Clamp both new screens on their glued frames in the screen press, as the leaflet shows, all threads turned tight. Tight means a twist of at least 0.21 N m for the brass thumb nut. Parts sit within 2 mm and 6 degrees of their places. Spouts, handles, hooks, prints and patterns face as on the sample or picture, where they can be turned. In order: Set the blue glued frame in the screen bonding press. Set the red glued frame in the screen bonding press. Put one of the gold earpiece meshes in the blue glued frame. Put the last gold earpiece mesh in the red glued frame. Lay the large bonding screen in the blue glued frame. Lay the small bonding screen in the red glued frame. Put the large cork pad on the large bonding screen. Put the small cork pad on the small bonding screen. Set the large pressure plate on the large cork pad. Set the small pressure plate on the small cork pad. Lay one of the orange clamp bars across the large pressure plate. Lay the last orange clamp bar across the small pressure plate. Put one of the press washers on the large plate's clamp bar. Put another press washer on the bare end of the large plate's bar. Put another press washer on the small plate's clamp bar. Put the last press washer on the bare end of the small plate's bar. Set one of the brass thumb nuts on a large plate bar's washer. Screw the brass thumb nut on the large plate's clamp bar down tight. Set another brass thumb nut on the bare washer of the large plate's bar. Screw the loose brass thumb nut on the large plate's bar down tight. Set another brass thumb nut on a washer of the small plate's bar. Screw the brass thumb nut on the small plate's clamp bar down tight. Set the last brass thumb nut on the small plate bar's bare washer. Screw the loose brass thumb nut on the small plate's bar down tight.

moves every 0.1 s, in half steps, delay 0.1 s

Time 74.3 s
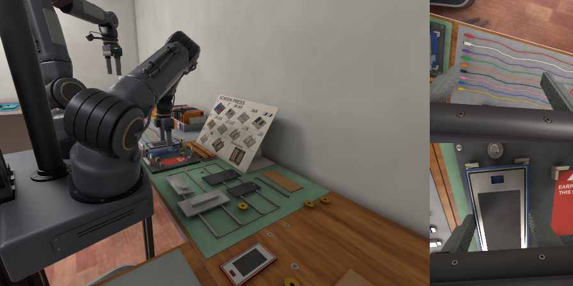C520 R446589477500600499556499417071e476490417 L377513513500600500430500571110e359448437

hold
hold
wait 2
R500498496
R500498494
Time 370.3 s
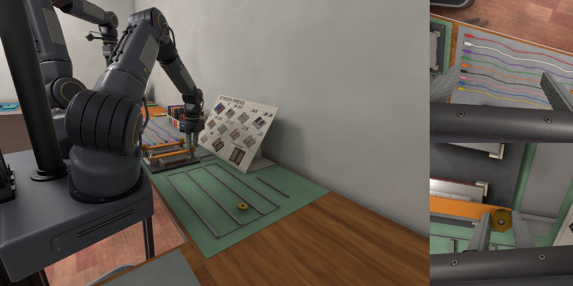C520 R479588465500600500572500569028e454476413 L377513513500600500430500571110e359448437

R500500498500566500511
R500500498500536500500
hold
hold
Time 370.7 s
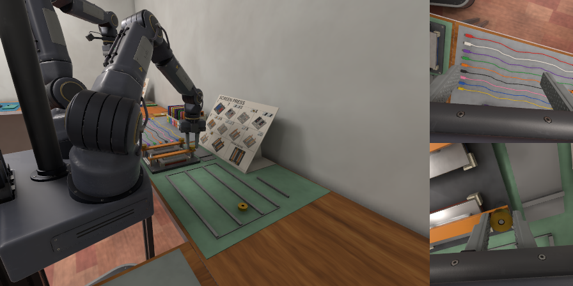C520 R479588465500600500594500535037e449478414 L377513513500600500430500571110e359448437

R500498498500494500500
R500498498500476500500
R500498498500450500500
R500498496500420500500
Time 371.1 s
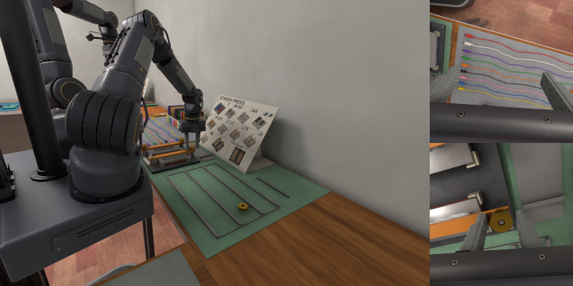C520 R479588465500600500589500546039e449478414 L377513513500600500430500571110e359448437

R500498496500396500500
R500498498502386500500
R502498498502382500500
R500498498500386500500
